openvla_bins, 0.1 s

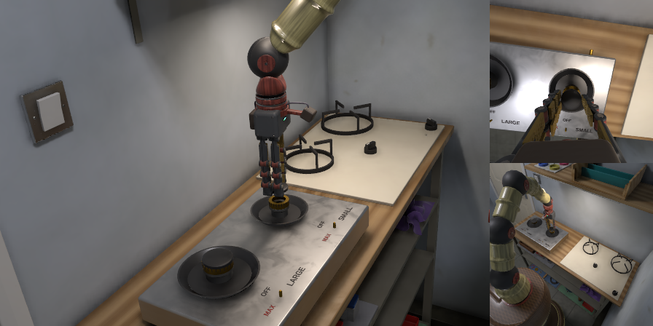R 71 40 1154, 9 89 44, 37 -44 82, 44. Base. Camera 699, -10 -90 -43

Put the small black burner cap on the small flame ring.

128 128 128 128 128 128 75 128 128 128
